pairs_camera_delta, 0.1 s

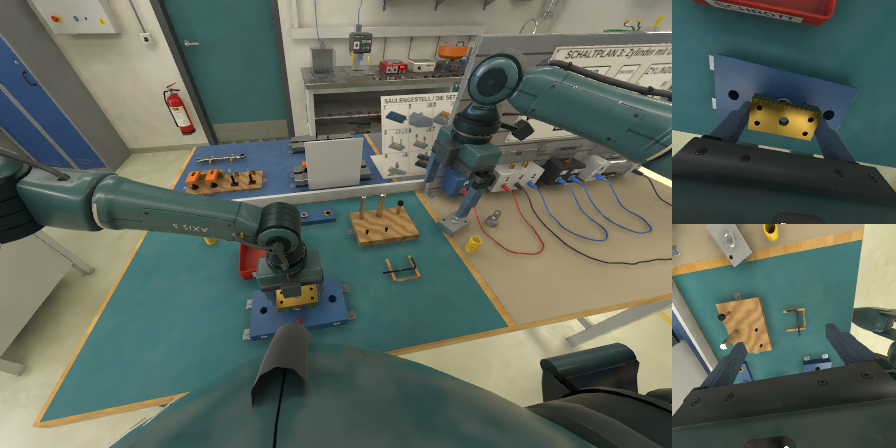R 229 -65 471, -1 70 71, 25 69 -68, 110. L -84 153 481, 0 71 71, 99 -12 12, 86. Base. Head -10 45. Camera 520, 0 -71 -71

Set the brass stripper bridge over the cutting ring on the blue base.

R: position x=+0 y=+0 z=+0 | L: position x=-1 y=+0 z=+1 grip=-10 | base forward=+0 left=+0 turn_left=+0.0
